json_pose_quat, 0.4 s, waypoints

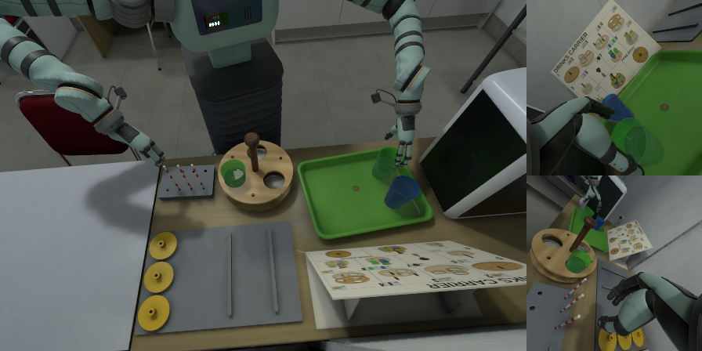R 361 -310 232, 0 0 -100, 77 64 0, 28, tips 13 20 104, 20 60 105, 6 60 105. L 511 349 134, 0 0 -100, -97 24 0, 81, tips 13 11 103, 18 -88 105, 3 -89 106. Base. Camera 829 -149 756, -51 14 -85, 33 94 -4
{"right": {"position": [0.361, -0.310, 0.232], "rotation": [0.001, -0.425, -0.905, 0.001], "gripper": 0.028, "thumb": [0.013, 0.020, 0.104], "index": [0.020, 0.060, 0.105], "middle": [0.006, 0.060, 0.105]}, "left": {"position": [0.511, 0.349, 0.134], "rotation": [0.001, 0.615, -0.788, 0.000], "gripper": 0.081, "thumb": [0.013, 0.011, 0.103], "index": [0.018, -0.088, 0.105], "middle": [0.003, -0.089, 0.106]}, "base": [0.000, 0.000, 0.000]}

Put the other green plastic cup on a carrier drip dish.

{"right": {"thumb": [0.013, 0.019, 0.104], "middle": [0.005, 0.060, 0.105]}, "left": {"position": [0.515, 0.359, 0.124], "rotation": [0.000, 0.614, -0.789, 0.000], "thumb": [0.013, 0.010, 0.103], "index": [0.018, -0.090, 0.104]}}
